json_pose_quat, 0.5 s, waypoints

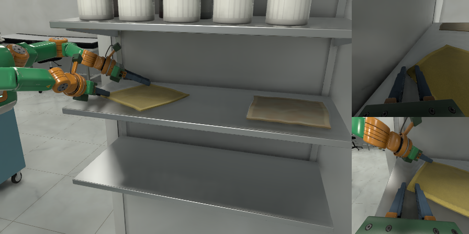R 359 236 1135, 4 90 -43, 100 -4 1, 24. L 449 418 1135, 79 43 -43, 48 -88 0, 24. Camera 892 -656 1451, -27 89 -37, 96 29 0
{"right": {"position": [0.359, 0.236, 1.135], "rotation": [0.368, -0.609, -0.586, -0.388], "gripper": 0.024}, "left": {"position": [0.449, 0.418, 1.135], "rotation": [0.133, -0.819, -0.207, -0.518], "gripper": 0.024}}

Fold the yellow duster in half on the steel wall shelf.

{"right": {"position": [0.359, 0.237, 1.131], "rotation": [0.367, -0.614, -0.586, -0.381], "gripper": 0.012}, "left": {"position": [0.450, 0.418, 1.134], "rotation": [0.133, -0.821, -0.207, -0.515], "gripper": 0.010}}
